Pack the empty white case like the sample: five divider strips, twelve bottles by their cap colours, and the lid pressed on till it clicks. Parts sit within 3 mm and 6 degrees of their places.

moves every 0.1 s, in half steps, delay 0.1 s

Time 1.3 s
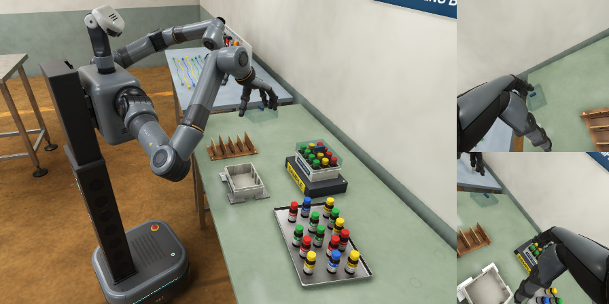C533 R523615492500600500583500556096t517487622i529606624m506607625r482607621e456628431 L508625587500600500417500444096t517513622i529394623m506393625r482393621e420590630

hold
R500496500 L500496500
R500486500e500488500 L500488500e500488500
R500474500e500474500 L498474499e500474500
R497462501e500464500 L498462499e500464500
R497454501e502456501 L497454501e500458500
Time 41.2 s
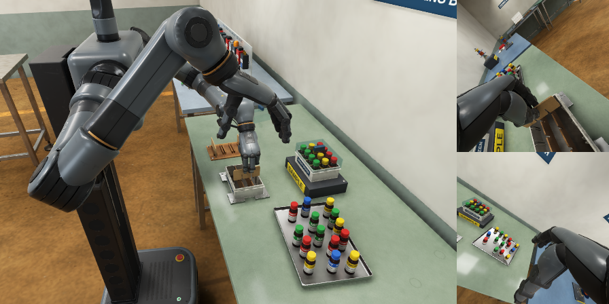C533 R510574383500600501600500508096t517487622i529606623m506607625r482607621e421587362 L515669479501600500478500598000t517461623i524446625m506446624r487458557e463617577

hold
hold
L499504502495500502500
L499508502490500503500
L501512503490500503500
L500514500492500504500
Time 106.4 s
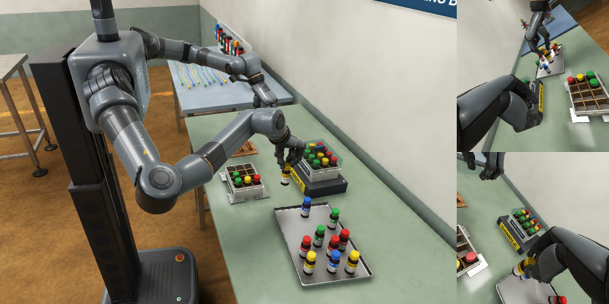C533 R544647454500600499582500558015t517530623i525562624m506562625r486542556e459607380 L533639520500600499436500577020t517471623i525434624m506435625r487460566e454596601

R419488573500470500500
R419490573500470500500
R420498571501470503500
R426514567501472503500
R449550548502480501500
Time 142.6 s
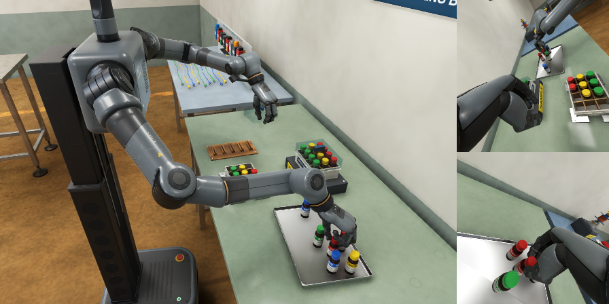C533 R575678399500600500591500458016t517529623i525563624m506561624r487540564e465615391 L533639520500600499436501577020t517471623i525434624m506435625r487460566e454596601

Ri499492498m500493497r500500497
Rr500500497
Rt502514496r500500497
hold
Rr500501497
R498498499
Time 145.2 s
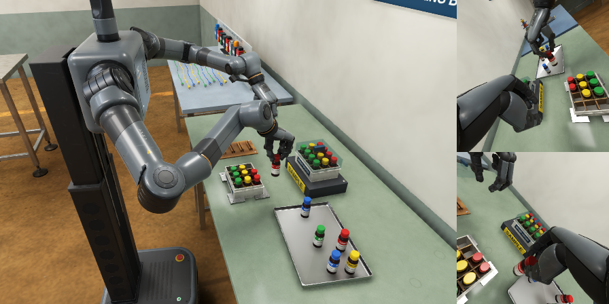C533 R536645466499600500583501556015t517529623i525562625m506561624r487542557e462608382 L533639520500600499436500577020t517471623i525434624m506435625r487460566e454596601

R450490582500462500500
R449492584500462500500
R449500584500464500500
R451516578502466501500
R468550555502476501500
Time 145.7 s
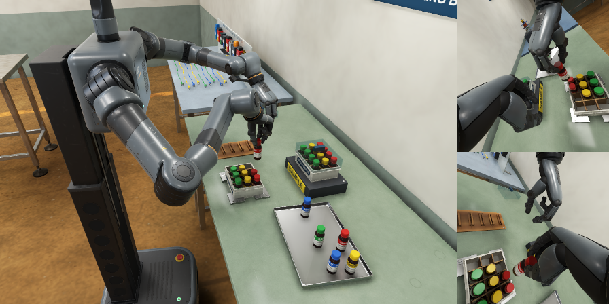C533 R523646489500600499559501581015t517529623i525562625m506561624r487542557e469611391 L533639520500600499436500577020t517471623i525434624m506435625r487460566e454596601

R484582528502486501500
R494582511
R500562500
R501534498
hold
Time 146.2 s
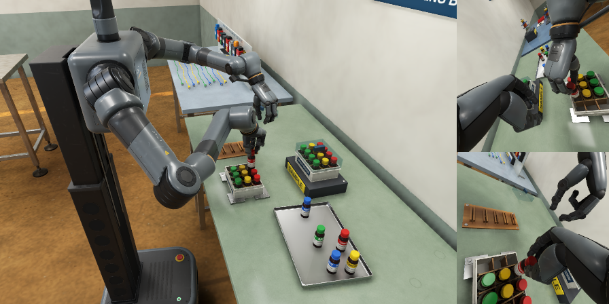C533 R521663492499600500554501584015t517529623i525562625m506561624r487542557e466617394 L533639520500600499436500577020t517471623i525434624m506435625r487460566e454596601

hold
Rm500494498r500501499
hold
hold
hold
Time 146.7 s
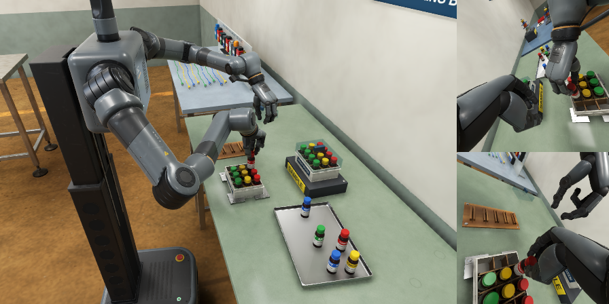C533 R521663492499600500554500584016t517529623i525562625m506561624r486543556e466617394 L533639520500600499436501577020t517471623i525434624m506435625r487460566e454596601

hold
R501508498502500501500
R501516498504500499500
R499524497
R498530499
R500540500
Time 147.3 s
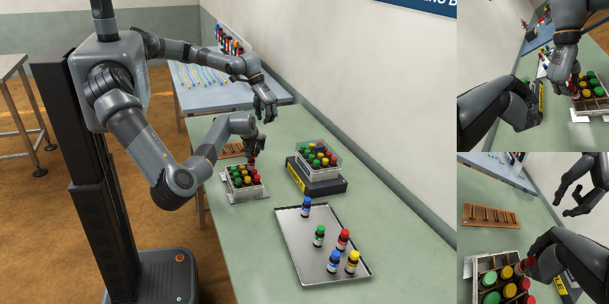C533 R521667492500600502554499584016t517529623i525562625m506561624r486543556e464619394 L533639520500600499436501577020t517471623i525434624m506435625r487460566e454596601

R500548500
R499542502
R500530500
R500516500
hold
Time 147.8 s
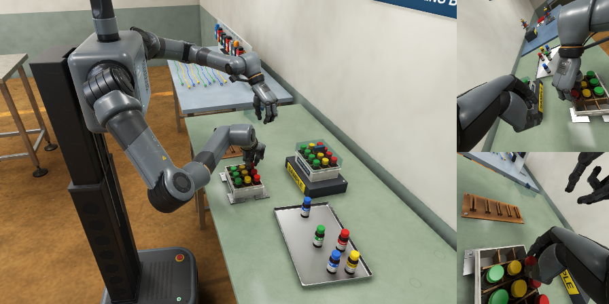C533 R521677492500600502554499584016t517529623i525562625m506561624r486543556e462622395 L533639520500600499436501577020t517471623i525434624m506435625r487460566e454596601

hold
hold
R500502500t501507499i500496499m500497499
Rt499500500i500499500m500499500
R500502500t500499500i500501500m500501500
Rt500499500i500502500m500502500
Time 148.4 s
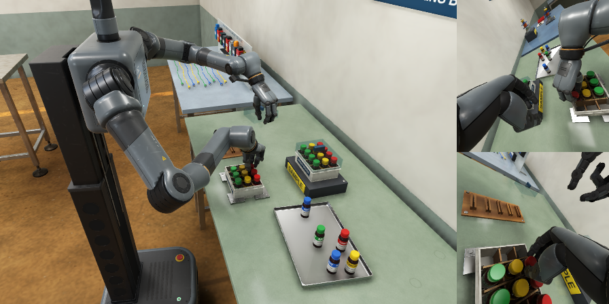C533 R521678492500600502554499584018t516527623i525563625m506562625r486543556e462622395 L533639520500600499436501577020t517471623i525434624m506435625r487460566e454596601

Rt500499500i500503500m500503500
R500494500t500498500i500503500m500503500
R498476499t500492500i501508500m500510500r500499504
R502460494500502500500t501493500r500497506
R514454473500508500500t501496500r500497507
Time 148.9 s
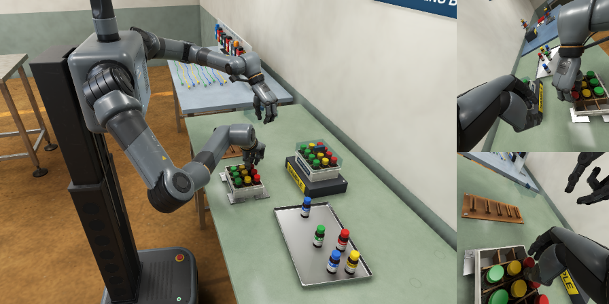C533 R521673492500600502554499584033t516521623i526571625m506571625r487541560e462621394 L533639520500600499436501577020t517471623i525434624m506435625r487460566e454596601

R529458449500516500500i500502500r500499505
R541470425499524502500r500500504e491470461
R552480412499528502500
R556486407500530500500r500500502
R554488407498530499500
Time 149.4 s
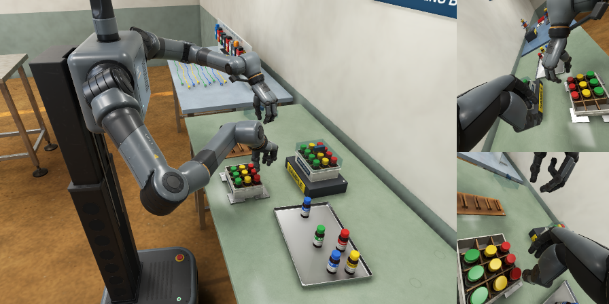C533 R531666474500600502569499572036t517520623i526573625m506573625r487540566e460615387 L533639520500600499436501577020t517471623i525434624m506435625r487460566e454596601

R553486409498530499500
R553486409500530500500
R554486407500530500500
R553486409498530499500
R554490407497530501500
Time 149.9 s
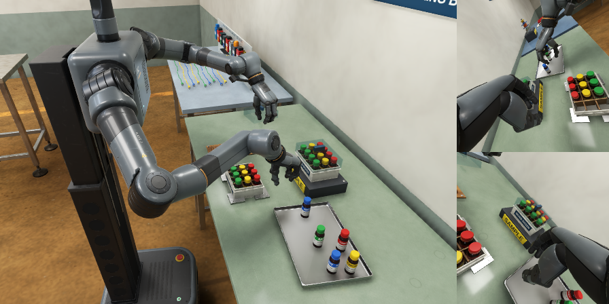C533 R547662446500600501588499547036t517520623i526573625m506573625r487540567e455609378 L533639520500600499436501577020t517471623i525434624m506435625r487460566e454596601

R554496407499530502500
R555508409498530499500
R554524413498530499500
R551536416500528500500
R547542419498526499500e511508512
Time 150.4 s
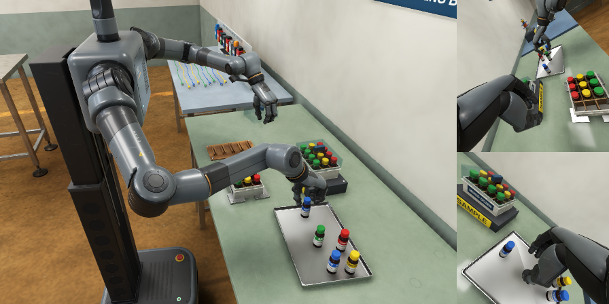C533 R561666421499600501598500521036t517520623i526573625m506573625r487540567e456608379 L533639520500600499436501577020t517471623i525434624m506435625r487460566e454596601

R540538434498522499500
R527528452498516499500
R515514476
hold
hold
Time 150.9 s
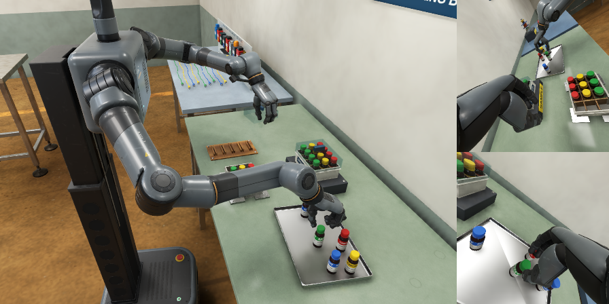C533 R567672410500600500600500509036t517520623i526573625m506573625r487540567e459610381 L533639520500600499436500577020t517471623i525434624m506435625r487460566e454596601

R497500501
hold
hold
hold
R500508500t500505500i499494500m500494500
R501516503
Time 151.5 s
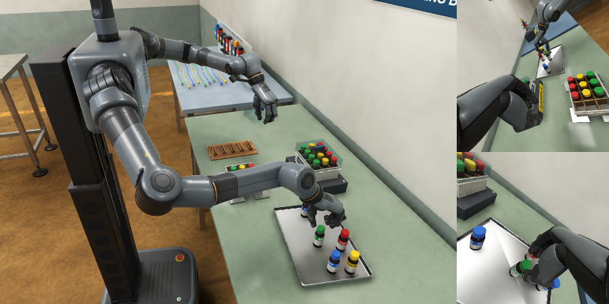C533 R567672410500600499600500509036t517521623i526573625m506573625r487540567e458610381 L533639520500600499436501577020t517471623i525434624m506435625r487460566e454596601

R501520503i499494500m500494500
R502520501t500504500i499494500m500494500
R500518500i499494500m500494500
R498514499t500504500i499494500m500494500
R500510500t500504500m500494500
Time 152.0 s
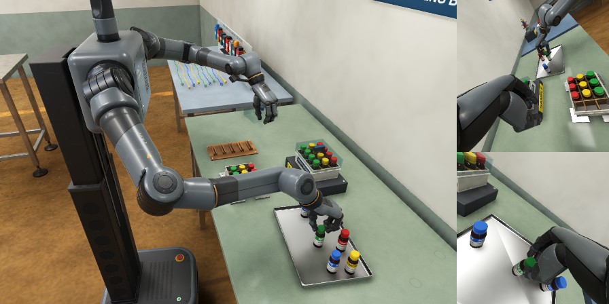C533 R567677410500600500600500509019t517527624i525563625m506563625r487540567e459612383 L533639520500600499436501577020t517471623i525434624m506435625r487460566e454596601

R500508500t500502499i500497499m500498499
Rt501508498i500495498m500497498r500500498
R498506499502502501500t501514496i499493497m500495497r500500497
Rt501516496i499492497m500494497r500500497
R498504499500500500500r500500497
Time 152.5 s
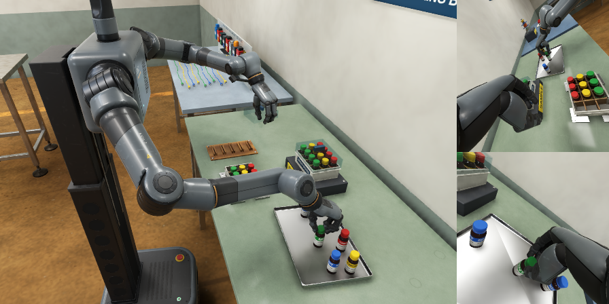C533 R567678410500600500600500509016t517528623i525561624m506560624r487540564e459612383 L533639520500600499436501577020t517471623i525434624m506435625r487460566e454596601

Ri499492498m500494498r500500497
R500504500t502515496r500500497
Rr500500497
hold
Ri499491497m500493497r500501497
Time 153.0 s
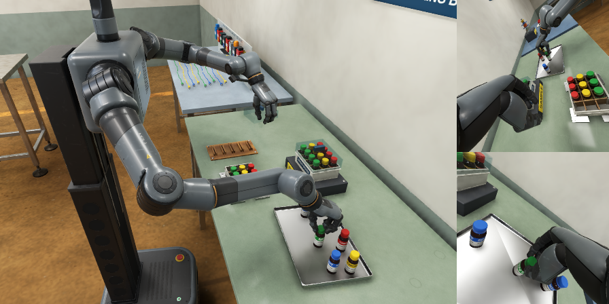C533 R567678410500600500600500509016t517528623i525561625m506561624r487540559e459612383 L533639520500600499436501577020t517471623i525434624m506435625r487460566e454596601

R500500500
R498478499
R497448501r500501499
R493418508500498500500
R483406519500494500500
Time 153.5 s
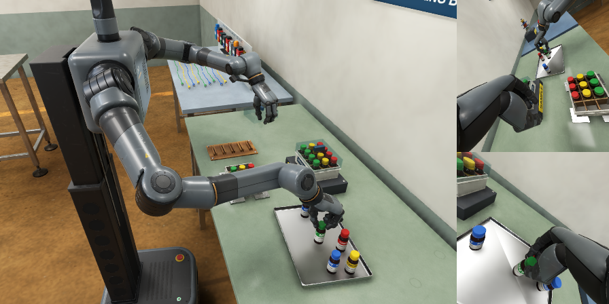C533 R567671410500600500600500509016t517528623i525561625m506560624r487542557e458611381 L533639520500600499436500577020t517471623i525434624m506435625r487460566e454596601

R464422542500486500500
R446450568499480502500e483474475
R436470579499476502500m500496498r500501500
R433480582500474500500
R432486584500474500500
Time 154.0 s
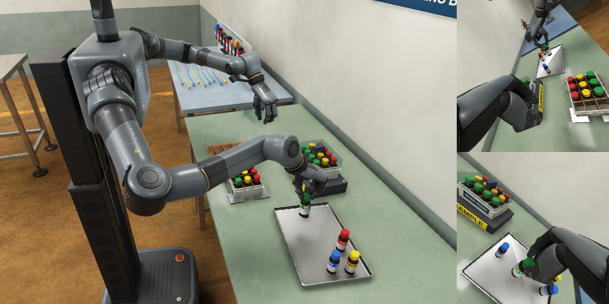C533 R554654428501600499596500527005t517535622i524557624m506557623r486543557e453603374 L533639520500600499436500577020t517471623i525434624m506435625r487460566e454597601

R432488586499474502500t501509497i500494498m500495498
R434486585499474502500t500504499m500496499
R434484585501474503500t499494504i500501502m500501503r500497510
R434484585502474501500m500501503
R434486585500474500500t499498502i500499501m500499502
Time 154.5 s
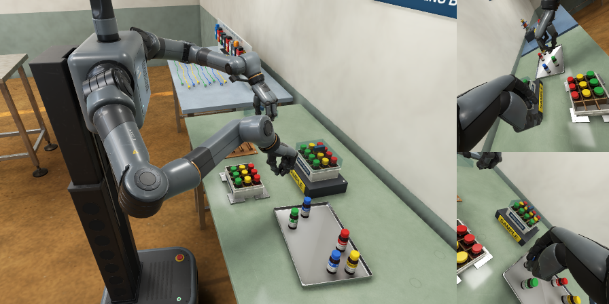C533 R538651449500600499588500548000t517538622i524554624m506554623r487540562e453604374 L533639520500600499436500577020t517471623i525434624m506435625r487460566e454596601

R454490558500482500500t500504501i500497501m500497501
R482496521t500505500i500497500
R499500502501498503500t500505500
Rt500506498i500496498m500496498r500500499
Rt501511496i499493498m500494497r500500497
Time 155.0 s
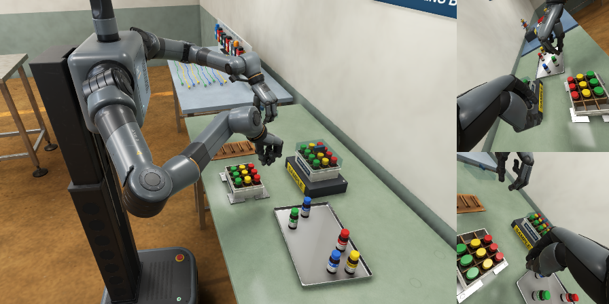C533 R530649460499600499582501557000t517540624i524553625m506552625r487540567e454606376 L533639520500600499436501577020t517471623i525434624m506435625r487460566e454596601

Rt501504498i500497499m500498499
Rt501503499r500500497
R505506491500504500500t501501499i500500499m500502500
R517518476500510500500t500493501i501508501m500510501r500500501
R532532458500516500500t500483501i501515501m500519501r500500503
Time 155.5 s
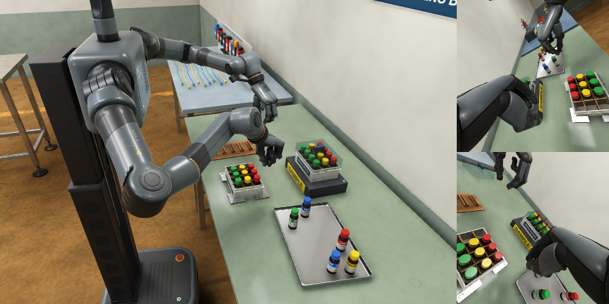C533 R531650458499600499583501555000t517540623i524553625m506551624r487540563e454606376 L533639520500600499436501577020t517471623i525434624m506435625r487460566e454597601

R545544444500520500500t500481500i502516500m500520500r500500504
R550548437501524498500i501514500
R551550433501526498500
R551552433501526498500i500504500
R550552435501524498500
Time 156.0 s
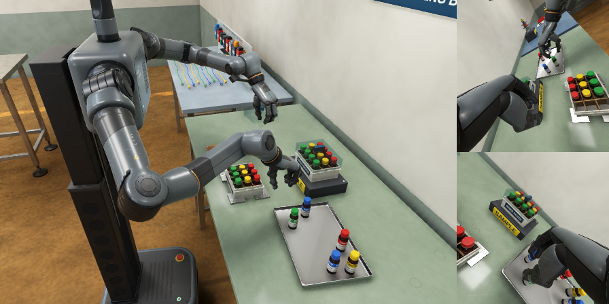C533 R543662442500600500593500537035t517521623i526573625m506573624r487540567e451609376 L533639520500600499436501577020t517471623i525434624m506435625r487460566e454597601

R543544443500522500500
R533534454500518500500
R523520472501510498500
hold
hold
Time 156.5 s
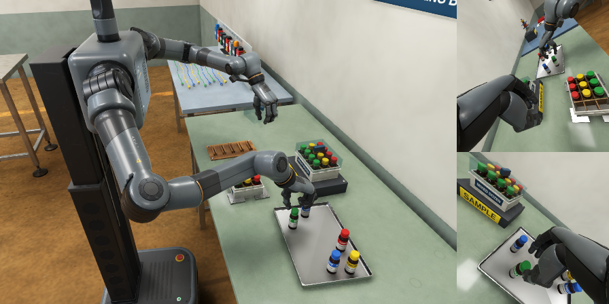C533 R552672429500600500598500522036t517521623i526573625m506573624r487540567e451613379 L533639520500600499436500577020t517471623i525434624m506435625r487460566e454597601

hold
hold
hold
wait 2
R498508499t500505500i499494499m500496500
R496516499
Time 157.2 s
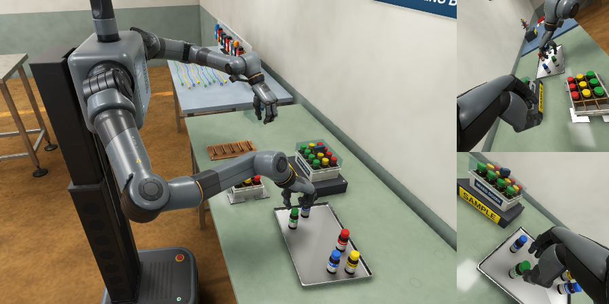C533 R552672429500600500598500522035t517521623i526573625m506573624r487540567e451613379 L533639520500600499436501577020t517471623i525434624m506435625r487460566e454597601

R498520499i499494499m500496500
R500520500t500503500i500496500m500496500
R500520500t500503500m500496500
R500516500i500497500m500496500
R500510500t500503500i500496500m500496500
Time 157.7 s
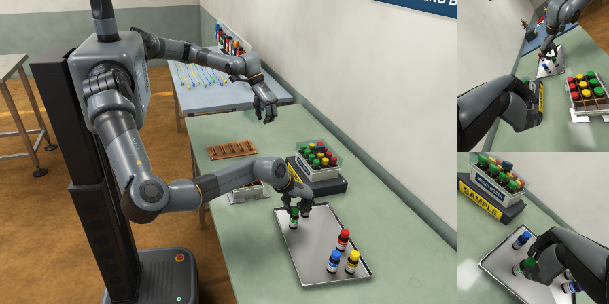C533 R552677429500600500597500522021t517527623i525565624m506565624r487540567e451615380 L533639520500600499436501577020t517471623i525434624m506435625r487460566e454597601

R500506500t500503500m500496500
R498504499t500499500i500501500m500495500
Rt500499500i500501500m500501500
Rt501506499i500497499m500499499r500500499
Rt501513497i499494499m500497498r500500497
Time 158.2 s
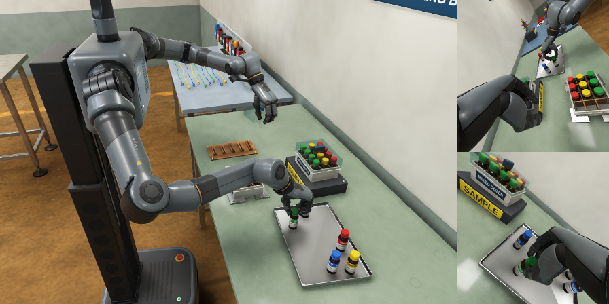C533 R551678429500600500597500522019t517528623i525563624m506563624r487540567e450616380 L533639520500600499436501577020t517471623i525434624m506435625r487460566e454597601

Rt501509498i500496499m500497499
Rt501509498i500495499m500496499r500500497
Rt501509498r500500497
Rt501510497i499494498m500495498r500500497
Rt501511497i499493498m500495498r500500497
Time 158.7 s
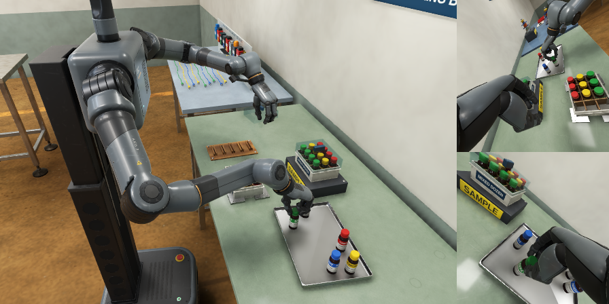C533 R551678429500600500597500522016t517529623i525563624m506562624r487540562e450616380 L533639520500600499436501577020t517471623i525434624m506435625r487460566e454597601

R500496500r500500497
R500474500t501512497m500495498
R499444502r500501498
R493418508500498500500m500494498
R483408517498494499500t501513497i499493498r500501499e507456475
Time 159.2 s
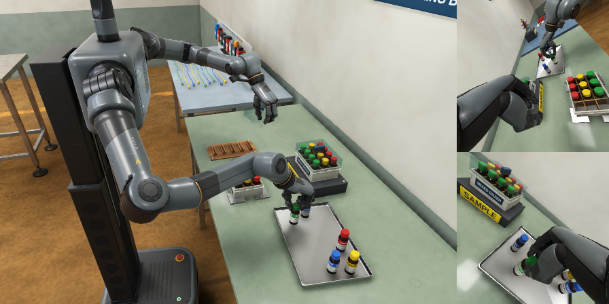C533 R551668430500600500597500523016t517530623i525563624m506562624r487541558e451612378 L533639520500600499436500577020t517471623i525434624m506435625r487460566e454597601

R466422541499486502500t501515496i499492498m500493498r500501499
R450446565499478502500r500501499
R439466578500474500500m500493497r500501499
R435476583500472500500r500501499
R434480585499472502500
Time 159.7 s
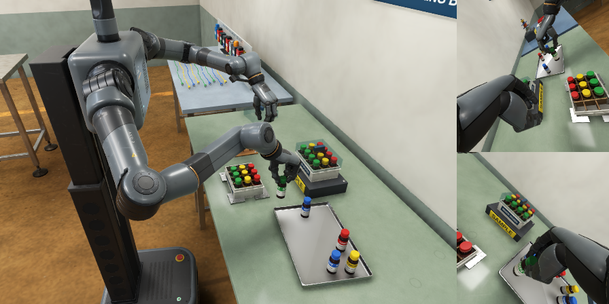C533 R538654447501600500591500541016t516530623i525562625m506562624r486542557e451607375 L533639520500600499436500577020t517471623i525434624m506435625r487460566e454597601

R436480586499472502500
R437480584500472500500
R437480584500472500500
R435480583499472502500
R435480583499470502500
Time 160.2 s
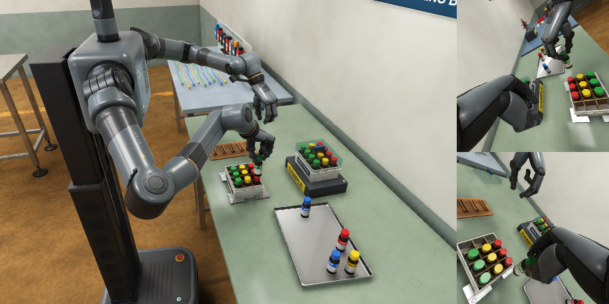C533 R521649471500600499577501564016t516530623i525562625m506562624r486543556e456610379 L533639520500600499436500577020t517471623i525434624m506435625r487460566e454597601

R436480586502470501500
R437482584502472501500
R437492582500472500500
R441508579500474500500
R459546556499482502500
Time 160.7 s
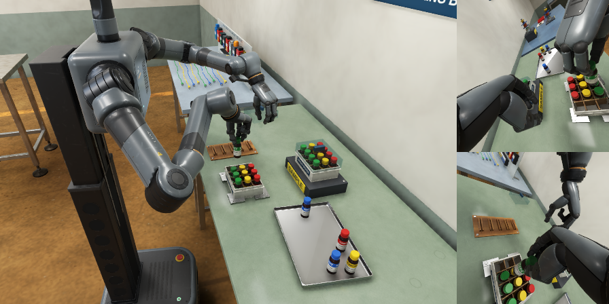C533 R506646492500600499559501580016t516530623i525562625m506562624r486543556e463614387 L533639520500600499436500577020t517471623i525434624m506435625r487460566e454597601

R482578528501492503500
R493580508502498501500
R498560499
R501534498
hold
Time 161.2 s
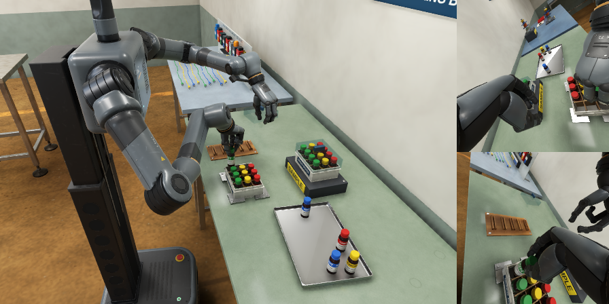C533 R502663497500600499554501584016t516530623i525562625m506562624r486543556e460622393 L533639520500600499436500577020t517471623i525434624m506435625r487460566e454597601

hold
hold
hold
hold
hold
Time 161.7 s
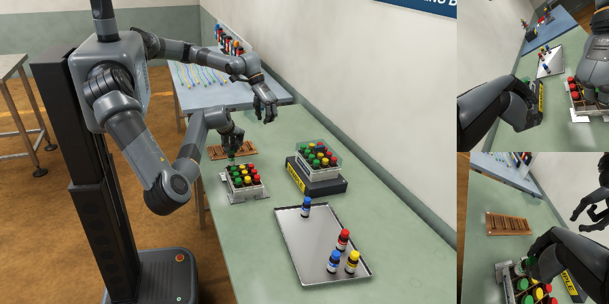C533 R502663497500600499555501584016t516530623i525562625m506562624r486543556e460622393 L533639520500600499436501577020t517471623i525434624m506435625r487460566e454597601

hold
R496508499504500501500
R494518498506500500500
R497526497
R501530498
R500540500t503514496i499491497
